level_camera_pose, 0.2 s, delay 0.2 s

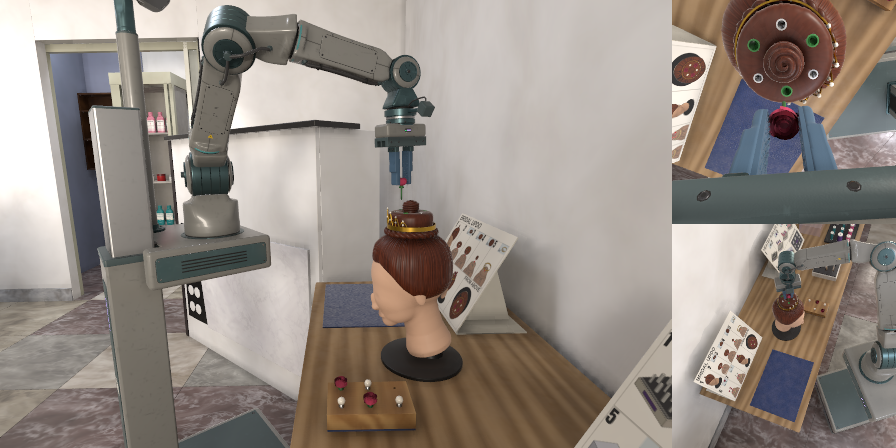R 147 54 856, 3 100 1, -85 3 -52, 22. Camera 1183, 0 18 98, 100 2 0
R537513464503600501415503448022

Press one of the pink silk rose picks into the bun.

R536517463503600501415503448000
